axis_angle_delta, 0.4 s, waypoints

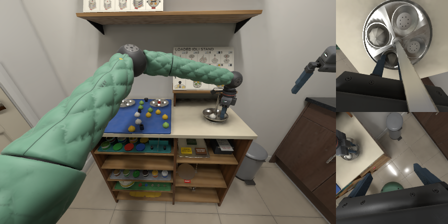R 571 -361 281, 33 -9 -94, -26 -97 0, 110. L 799 -172 45, 0 0 -100, 93 -38 0, 33. Base. Camera 149 16 398, 84 21 -49, 23 -97 -1

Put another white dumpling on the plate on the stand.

right position: 0.1 -0.1 -0.1
left position: 0.0 0.2 0.0; rotation: 0.15 -0.83 -0.54 0.1; gripper: 3.2
base: 0.0 0.0 0.0
